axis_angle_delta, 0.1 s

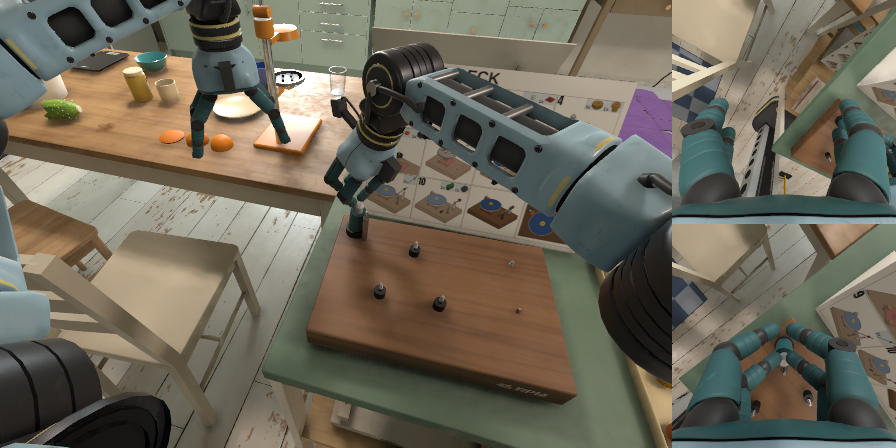R 517 208 134, 14 31 -94, 91 -42 0, 6, tips 19 -12 130, 19 10 130, -19 10 130, -19 -10 130. L 468 380 214, -1 1 -100, 71 -70 -1, 112, tips 19 66 131, 19 -66 131, -19 -66 131, -19 66 131. Base. Camera 126 39 491, 62 31 -72, 45 -89 0

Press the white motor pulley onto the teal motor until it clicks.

right position: 0.0 0.0 0.2; gripper: 1.0; thumb: 0.0 -0.1 0.1; index: 0.0 0.4 0.1; middle: 0.0 0.3 0.1; ring: 0.0 -0.2 0.1
left position: 0.0 0.0 0.0; index: 0.0 0.0 0.0
base: 0.0 0.0 0.0
